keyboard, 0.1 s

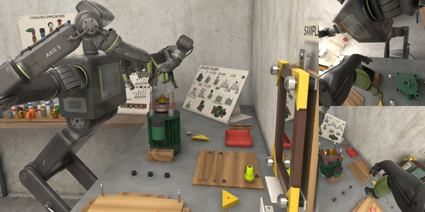R -60 143 827, 10 97 23, 96 -15 23, 43, tips 15 18 124, 24 75 125, 6 76 126, -10 40 66, -22 40 60. L 16 252 1300, 0 100 -1, 87 0 50, 96, tips 15 12 123, 24 -105 125, 6 -105 125, -10 -40 66, -21 -39 60. Base. Camera 487, -1 25 97, 100 5 0

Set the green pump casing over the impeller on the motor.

R> x1 L> d1 f22 w15 e6
